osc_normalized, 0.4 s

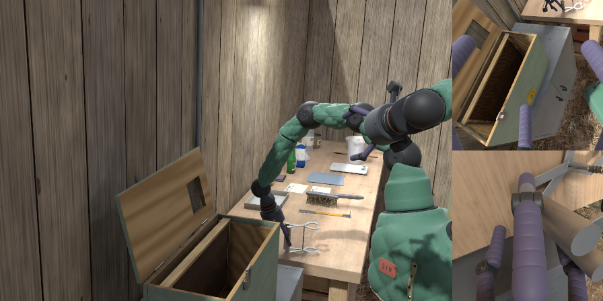R 182 -602 931, -37 16 -91, -84 36 41, 62. L 439 72 1526, -15 -89 -43, -99 14 5, 102. Camera 1268 1025 1800, -44 -86 -25, -90 44 3

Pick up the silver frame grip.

[-0.003, 0.006, 0.190, -0.004, -0.003, 0.002, 0.20, 0.000, 0.000, 0.000, 0.000, 0.000, 0.000, -1.00]
